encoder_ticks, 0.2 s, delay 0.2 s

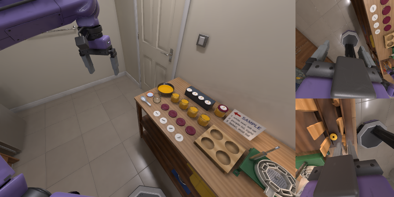R joints 152 42 -91 125 76 -36 -6, 7 -568 90, 0 0 -100, -66 76 0, 22. L joints 151 34 49 82 -1 -122 75, 494 227 482, 0 0 -100, 0 -100 0, 94. Torso joints 810. Base. Camera 131 8 708, 70 8 -71, 11 -99 0
3774,2526,1014,3467,2915,1633,1983,22,3771,2434,2602,2981,2032,654,2907,94,810,0,0,2048

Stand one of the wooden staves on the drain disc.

3779,2524,1012,3472,2921,1639,1973,0,3771,2433,2602,2980,2033,654,2907,94,810,0,0,2048
